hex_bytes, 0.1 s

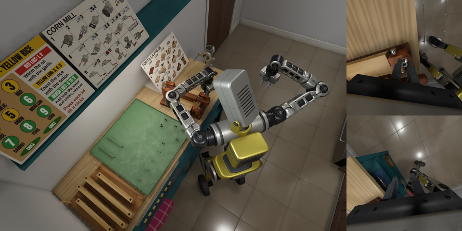R 506 1062 806, -1 100 0, 66 0 -75, 34. L 133 1156 836, 0 100 0, 54 0 -84, 15. Base. Camera 1279, -8 87 49, 100 9 0

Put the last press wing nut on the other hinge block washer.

800800800800800800B1A801800830805802839FF0800800800
